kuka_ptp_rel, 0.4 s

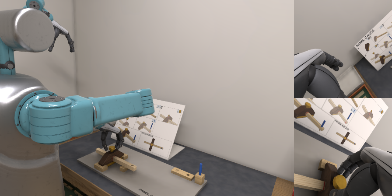R joints 95 7 -107 105 54 -95 126, 449 -14 96, 0 0 -100, 91 -41 0, 36, tips 15 22 124, 24 72 125, 7 73 125. L joints 136 55 -71 96 95 -111 42, 407 303 534, 0 0 -100, -100 0 0, 96, tips 15 12 123, 21 -106 124, 4 -106 125. Torso joints 345. Base. Camera -184 -694 553, 77 59 -23, 61 -79 4

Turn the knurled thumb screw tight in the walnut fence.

R: PTP_REL {A1 4.76, A2 14.48, A3 -5.68, A4 8.51, A5 -7.98, A6 34.47, A7 -39.99}
R: GRIP(36.1)
L: PTP_REL {A1 0.05, A2 -0.02, A3 0.01, A4 -0.08, A5 0.00, A6 -0.04, A7 -0.04}
